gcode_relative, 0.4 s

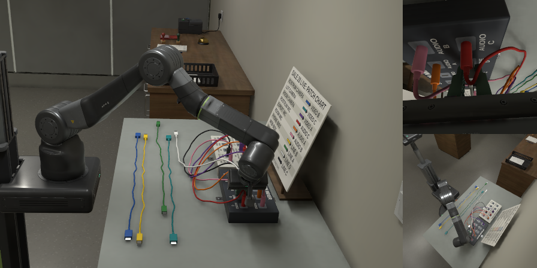R 634 -208 924, 0 62 -79, -100 0 0, 15. Base. Camera 369 -1478 1664, 9 91 -39, 100 -8 6

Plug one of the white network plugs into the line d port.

G91 G1 X0.9 Y-0.9 Z4.8 A0.2 B0.2 C-0.1 S29.8
